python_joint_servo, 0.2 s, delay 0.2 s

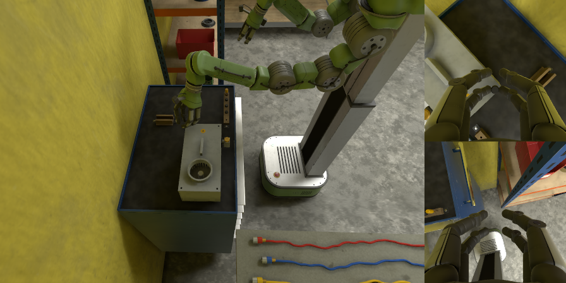R joints -6 -57 96 91 122 135 -127, 431 -196 182, 39 -9 -91, -21 -98 1, 24, tips 18 -20 147, 18 20 147, -18 20 146, -18 -20 147. L joints 3 24 51 37 125 115 -90, 691 305 142, 29 31 -91, 71 -71 -1, 12, tips 18 14 147, 18 -14 147, -18 -14 147, -18 15 147. Torso joints 821. Base. Camera 542 920 926, 4 -55 -83, -100 -2 -3
right.servo_j([-0.098, -1.002, 1.674, 1.587, 2.126, 2.358, -2.209])
right.gripper.move(0.024)
right.move_thumb(0.018, -0.020, 0.147)
right.move_index(0.018, 0.020, 0.147)
right.move_middle(-0.018, 0.020, 0.146)
right.move_ring(-0.018, -0.020, 0.147)
left.servo_j([0.057, 0.422, 0.893, 0.654, 2.186, 1.999, -1.576])
left.gripper.move(0.012)
left.move_thumb(0.018, 0.014, 0.147)
left.move_index(0.018, -0.014, 0.147)
left.move_middle(-0.018, -0.014, 0.147)
left.move_ring(-0.018, 0.015, 0.147)
torso.move(0.821)
base.move(0.000, 0.000, 0.000)

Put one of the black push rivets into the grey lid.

right.gripper.move(0.023)
right.move_middle(-0.018, 0.020, 0.147)
left.servo_j([0.056, 0.410, 0.870, 0.665, 2.204, 1.967, -1.551])
left.move_middle(-0.018, -0.011, 0.145)
left.move_ring(-0.018, 0.010, 0.145)
